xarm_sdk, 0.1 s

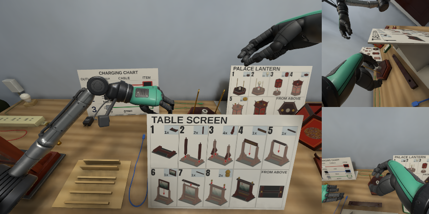R 487 -237 1181, 16 61 -77, 97 -25 1, 28, tips 15 25 125, 24 68 126, 6 68 125, -10 41 66, -22 39 59. L 479 -4 990, 32 -39 -86, 11 92 -38, 42, tips 15 -19 124, 24 -76 126, 6 -75 125, -10 -40 66, -22 -39 59. Base. Head 0 30. Camera 160 0 1276, 78 0 -63, 0 -100 0
right.set_servo_cartesian([487.1, -236.7, 1181.2, 179.5, -39.5, 75.8])
right.set_gripper_position(249)
right.move_thumb(15.0, 24.9, 124.6)
right.move_index(23.5, 68.0, 125.8)
right.move_middle(6.4, 68.1, 125.3)
right.move_ring(-9.6, 40.7, 65.9)
right.move_little(-21.8, 39.5, 59.4)
left.set_servo_cartesian([479.3, -3.7, 989.5, -156.3, 19.5, -178.3])
left.set_gripper_position(371)
left.move_thumb(14.8, -18.5, 124.3)
left.move_index(23.6, -75.6, 125.7)
left.move_middle(6.3, -75.3, 125.5)
left.move_ring(-9.9, -40.5, 66.1)
left.move_little(-21.6, -39.5, 59.4)
base.move(0.0, 0.0, 0.0)
head.move(0.0, 30.0)

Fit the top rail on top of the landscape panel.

right.set_servo_cartesian([487.2, -236.6, 1181.2, 179.5, -39.5, 75.8])
right.set_gripper_position(254)
right.move_thumb(14.9, 24.9, 124.6)
right.move_index(23.5, 67.9, 125.8)
right.move_middle(6.4, 67.9, 125.3)
right.move_ring(-9.6, 40.6, 66.0)
right.move_little(-21.6, 39.5, 59.5)
left.set_servo_cartesian([478.1, -20.3, 967.3, -157.5, 22.4, -187.7])
left.set_gripper_position(369)
left.move_ring(-9.9, -40.5, 66.2)
left.move_little(-21.5, -39.1, 59.0)
base.move(0.0, -0.1, 0.0)
